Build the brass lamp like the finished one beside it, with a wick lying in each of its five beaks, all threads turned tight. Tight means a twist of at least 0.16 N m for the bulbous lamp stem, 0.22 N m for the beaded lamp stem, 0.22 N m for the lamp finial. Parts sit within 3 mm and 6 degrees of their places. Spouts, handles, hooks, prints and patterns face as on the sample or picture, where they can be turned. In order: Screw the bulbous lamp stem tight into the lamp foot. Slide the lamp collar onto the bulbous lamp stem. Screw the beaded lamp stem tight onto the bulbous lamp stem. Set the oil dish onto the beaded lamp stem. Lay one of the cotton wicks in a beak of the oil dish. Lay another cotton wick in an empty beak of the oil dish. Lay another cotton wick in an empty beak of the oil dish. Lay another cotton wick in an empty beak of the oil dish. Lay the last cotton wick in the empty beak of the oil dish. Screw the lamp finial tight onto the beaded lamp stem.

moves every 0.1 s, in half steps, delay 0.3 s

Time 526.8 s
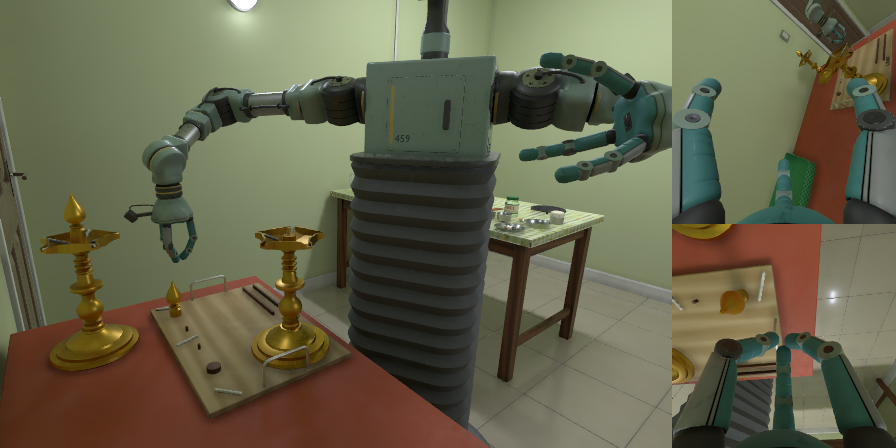C514 R398585474502600502488499599007t500485646i509505647m491504647e418491533 L567501375402511517520543588142t500582647i571459647m429459647e680493410

R491546467498486504500
R499526488
hold
hold
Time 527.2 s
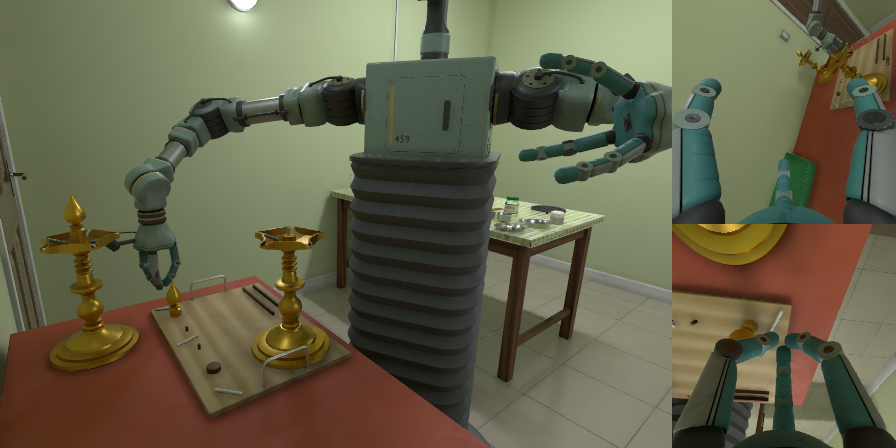C514 R394595465501600501475499597007t500485646i509505647m491504647e415498520 L567501375402511517520543588142t500582647i571459647m429459647e680493410

hold
hold
hold
hold
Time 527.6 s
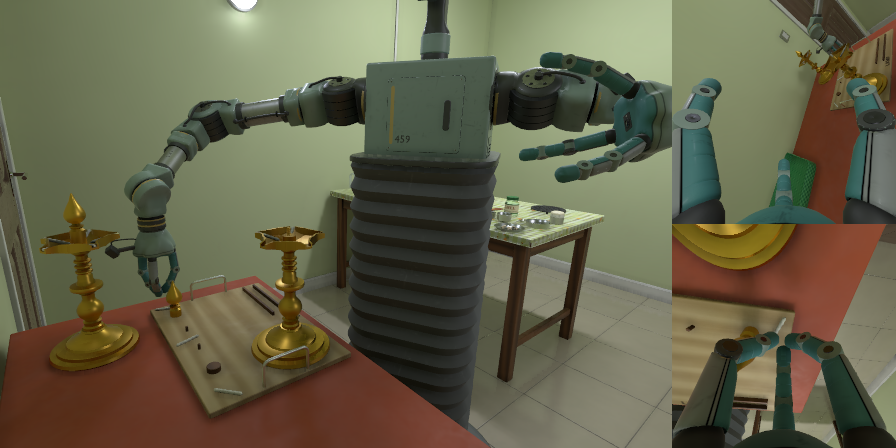C514 R394597464500600501474499597007t500485646i509505647m491504647e415498519 L568501375402511517520543588142t500582647i571459647m429459647e680493410

hold
R504496500
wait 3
R502518502t500498500i506504500m494504500
R502536502t500495500i509505500m491506500
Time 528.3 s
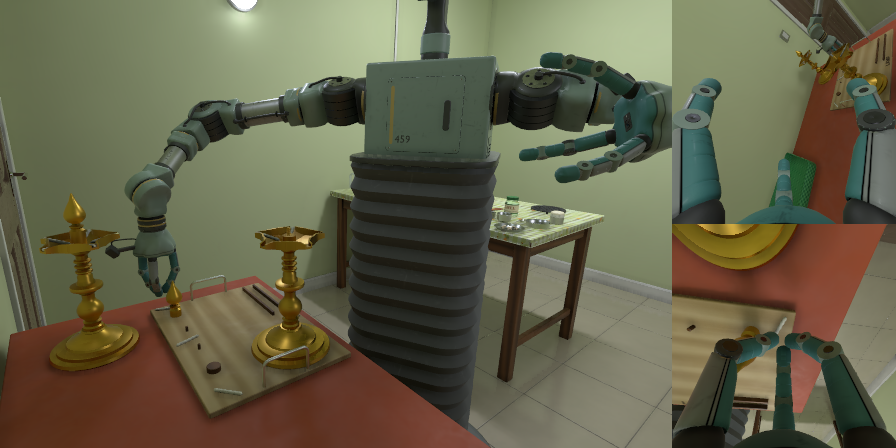C514 R395597464500600501474499597007t500485646i509505647m491504647e415498519 L567501375402510517520543588142t500582647i571459647m429459647e680493410

R502550502i508505500
R500546502498500500500
R502536502m498501500
R502524502
